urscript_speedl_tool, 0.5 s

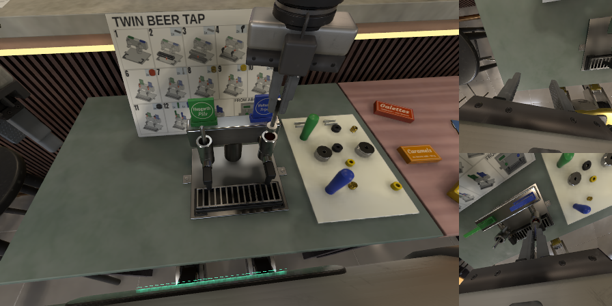R 79 199 236, 0 100 0, 99 0 -16, 6. L -302 217 179, 0 100 0, 97 0 -24, 59. Base. Head -6 55. Camera 427, 0 82 57, 100 0 0

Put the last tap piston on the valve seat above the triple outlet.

speedl(in_tool([0.000, 0.001, 0.020, 0.00, 0.00, 0.00]), a=5) # right
rq_move(255) # right
speedl(in_tool([0.000, 0.000, 0.000, 0.00, 0.00, 0.00]), a=5) # left
rq_move(117) # left
set_base([0.000, 0.000, 0.000])
set_head([0.00, 0.00])
